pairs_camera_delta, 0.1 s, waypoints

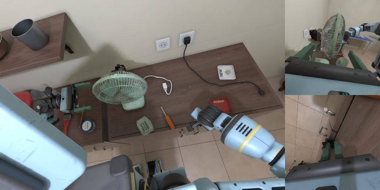R 308 144 714, 16 29 94, -71 -63 32, 14. L -251 2 599, 98 -20 -3, 17 91 -38, 110. Base. Camera 786, -18 -38 -91

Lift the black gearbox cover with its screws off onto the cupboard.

R: position x=+4 y=+7 z=+13 rotation rx=+0.1 ry=+0.0 rz=+0.0 grip=-5 | L: position x=+0 y=+0 z=+1 rotation rx=+0.4 ry=-0.4 rz=+0.0 | base forward=+0 left=+0 turn_left=+0.0
